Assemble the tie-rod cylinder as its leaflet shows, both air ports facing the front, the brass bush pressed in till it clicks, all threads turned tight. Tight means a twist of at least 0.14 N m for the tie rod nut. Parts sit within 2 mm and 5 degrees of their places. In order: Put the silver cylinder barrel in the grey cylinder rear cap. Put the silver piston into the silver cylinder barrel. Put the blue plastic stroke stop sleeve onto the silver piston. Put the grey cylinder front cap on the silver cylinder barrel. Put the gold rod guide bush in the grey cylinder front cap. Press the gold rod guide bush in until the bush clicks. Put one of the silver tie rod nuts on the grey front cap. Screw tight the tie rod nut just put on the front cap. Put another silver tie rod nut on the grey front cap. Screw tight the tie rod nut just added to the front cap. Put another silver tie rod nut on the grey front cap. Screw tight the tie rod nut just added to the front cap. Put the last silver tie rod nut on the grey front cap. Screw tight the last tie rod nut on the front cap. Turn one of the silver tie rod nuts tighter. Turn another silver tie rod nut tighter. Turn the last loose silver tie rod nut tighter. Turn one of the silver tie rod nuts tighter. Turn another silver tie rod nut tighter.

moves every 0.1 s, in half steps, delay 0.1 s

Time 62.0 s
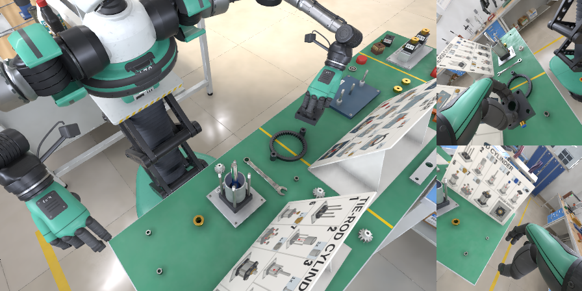C553 R429631296500600500571500430052t515513624i524580626m506580625r490540566l478539559e331597337 L560657397501600500558499581024t515474624i524434626m505436625r490458557l478459551e538601488

L409456450498458501500r500499499
L413456442498456501500
L417456437498456501500
L420454432498456501500e519498469
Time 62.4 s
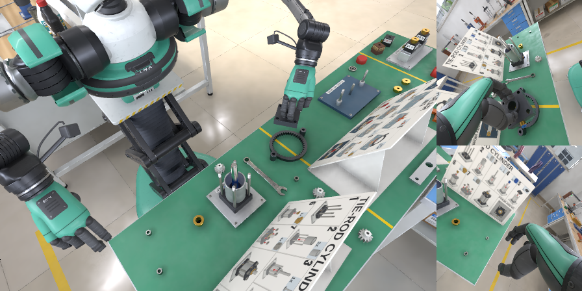C553 R429631296500600500571500430052t515513624i524580626m506580625r490540566l478539559e331597337 L539647384501600500526500597024t515474624i524434626m505436625r490457556l478458551e537600489

L422454431498454501500
L422452431498454501500
L422454431500454503500
L424454430498454501500
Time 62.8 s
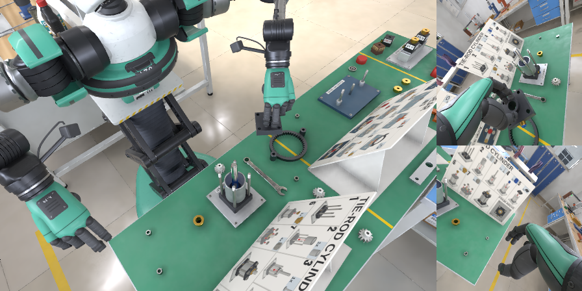C553 R429631296500600500571500430052t515513624i524580626m506580625r490540566l478539559e331597337 L524639371501600500497500600024t515474624i524434626m505436625r490457556l478458551e544600474

L428454426498454501500
L435454421498454501500
L445454414500454500500
L454456410500456500500
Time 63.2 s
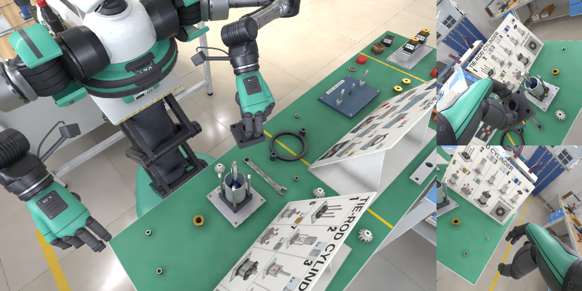C553 R429631296500600500571500430052t515513624i524580626m506580625r490540566l478539559e331597337 L508629352500600500460500592024t515474624i524434626m505436625r490457556l478458551e546598443

L465460412500460500500e467468373
L473468423500466500500e463468398
L483488450498478501500t504466487i497521493
L492508479498490501500
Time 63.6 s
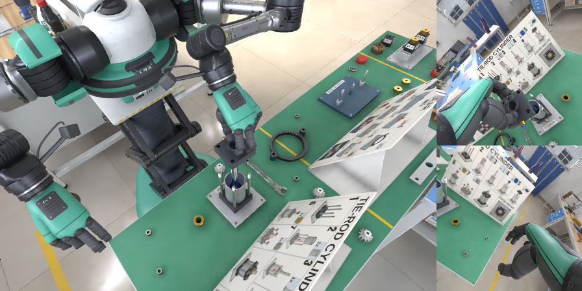C553 R429631296500600500571500430052t515513624i524580626m506580625r490540566l478539559e331597337 L502622336500600500440500580024t515474624i524434626m505436625r490457556l478458551e539593421

L499510496
hold
hold
L500498500
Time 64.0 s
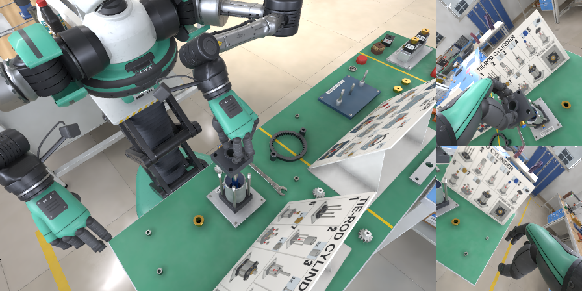C553 R429631296500600500571500430052t515513624i524580626m506580625r490540566l478539559e331597337 L502624335500600500438500578024t515474624i525434626m505436625r490457556l478458551e538594420

hold
hold
hold
L501516502500498500500
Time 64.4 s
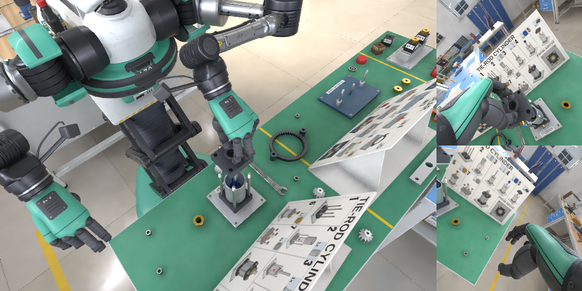C553 R429631296500600500571500430052t515513624i524580626m506580625r490540566l478539559e331597337 L502624335500600499438500578024t515474624i525434626m505436625r490457556l478458551e538594420

L501536502
L503548500500498500500
L503546500
L500538500
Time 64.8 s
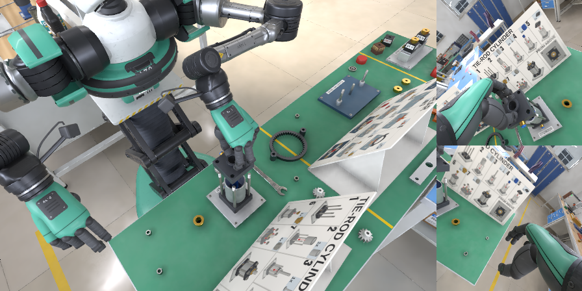C553 R429631296500600500571500430052t515513624i524580626m506580625r490540566l478539559e331597337 L503634335500600500437500578024t514474624i525434626m505436625r490457556l478458551e539598421

L500526500
L500512500500498500500
hold
Li496521492m501514494
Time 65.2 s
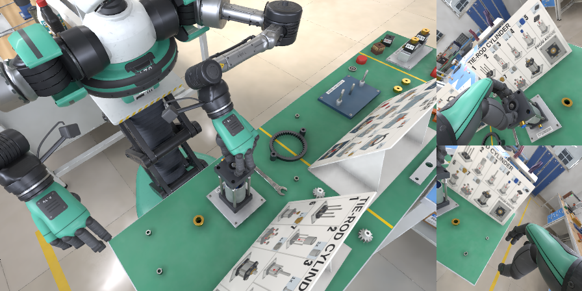C553 R429631296500600500571500430052t515513624i524580626m506580625r490540566l478539559e331597337 L503638335500600500436500577024t514474624i525434626m505436625r490457556l478458551e539600421

hold
hold
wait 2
L500506503
L500514503
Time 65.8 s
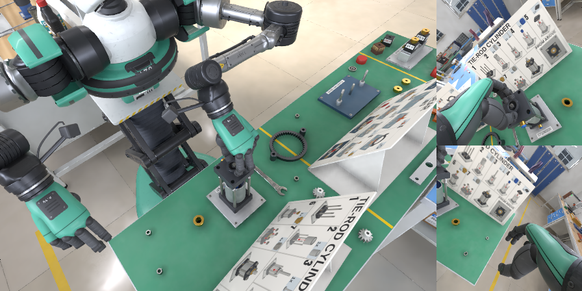C553 R429631296500600500571500430052t515513624i524580626m506580625r490540566l478539559e331597337 L503638335500600500436500577024t514474624i525434626m506436625r490457556l478458551e539600421

L501518502e501502504
L501514502
L501514502
hold
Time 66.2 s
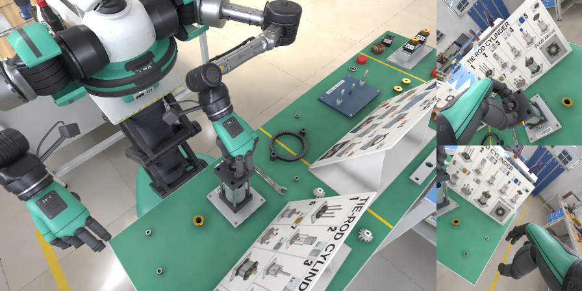C553 R429631296500600500571500430052t515513624i524580626m506580625r490540566l478539559e331596337 L503640335500600499436501577024t514475624i525435625m506436625r490457556l478458551e539601422

hold
L500504500
L500498500503498500500
L503496500
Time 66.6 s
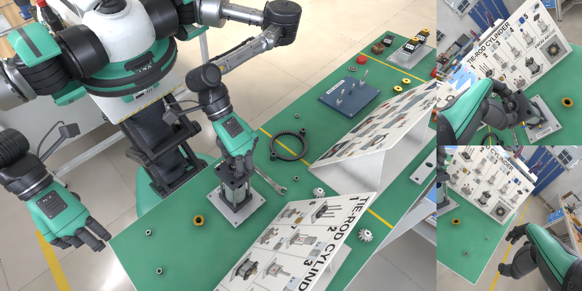C553 R429631296500600500571500430052t515513624i524580626m506580625r490540566l478539559e331597337 L503640335500600499436501577024t514475624i525435625m506437625r490457556l478458551e539601422

L504498502t506465486m500513494
L502502503
L501506502
L500510500
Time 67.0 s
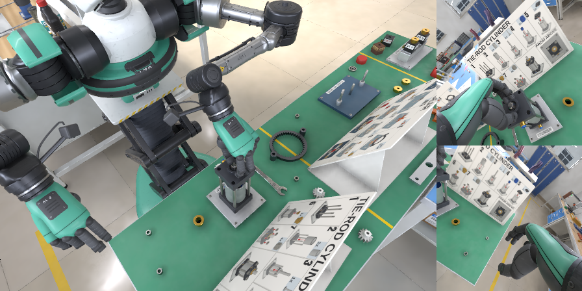C553 R429631296500600500571500430052t515513624i524580626m506580625r490540566l478539559e331597337 L503641335500600500436500577024t514475624i525435625m507436625r490457556l478458551e539601422

L500510500
hold
hold
hold
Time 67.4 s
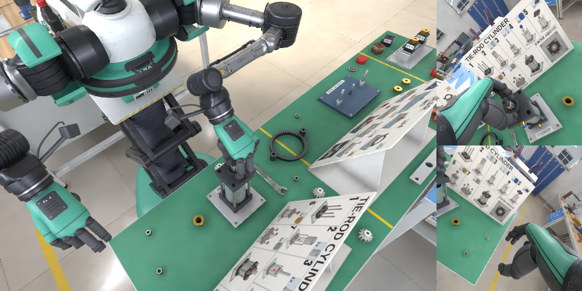C553 R429631296500600500571500430052t515513624i524580626m506580625r490540566l478539559e331597337 L503642335500600500436500577024t514475624i525435625m507436625r490457556l478458551e539602422

hold
L500516500t507465486i496521492
L500534500
L500536500
L500524500
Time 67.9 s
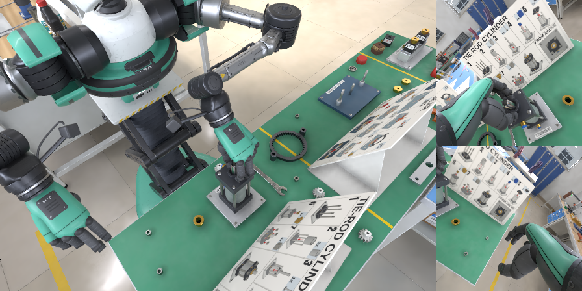C553 R429631296500600500571500430052t515513624i524580626m506580625r490540566l478539559e331597337 L503648335500600500436500577024t515475624i525434625m507437625r490457556l478458551e539604422

hold
L498508501
L500508500
hold
L500510500t504473491i497516495m499509497
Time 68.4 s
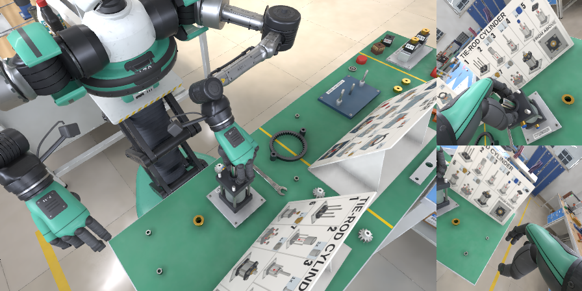C553 R429631296500600500571500430052t515513624i524580626m506580625r490540566l478539559e331596338 L503648335500600499436501577024t515475624i524434625m507437625r490457556l478458551e539605423

Lt501490498i499506499m500503499
Lt500501500i500499500m500499500
Li500499500m501499500
Lt500502500i500498500m500498500
Lt500502500i500498500m500498500
Lt500505500i500494500m500494500r500501501l500501501
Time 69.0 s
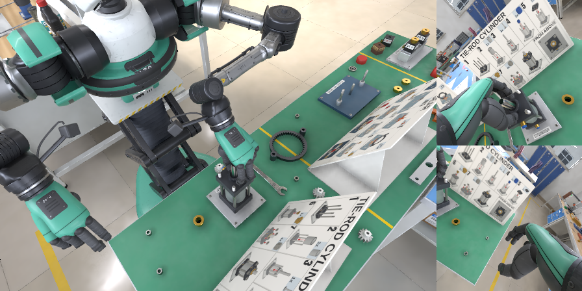C553 R429631296500600500571500430052t515513624i524580626m506580625r490540566l478539559e331597337 L503648335500600499436501577028t515477624i525433626m507434625r490457556l478458551e539605422

Lt501507500i499491499m500492500r500503503
Lt501507500i499490499r500502506l501502505
Lt501507501i499492500l501501504
Li500499500r500500503l501501506
